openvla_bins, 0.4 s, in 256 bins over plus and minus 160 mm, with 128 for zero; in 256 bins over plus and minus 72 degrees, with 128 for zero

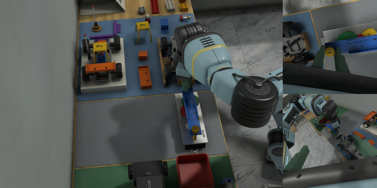R 275 -427 1318, -31 94 -16, -89 -23 39, 110. L 149 -32 1361, 5 65 76, -33 73 -60, 24. Base. Camera 1887, -5 -65 -75

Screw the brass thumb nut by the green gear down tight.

128 128 128 128 128 128 255 128 128 128 130 153 157 28 128 128 128
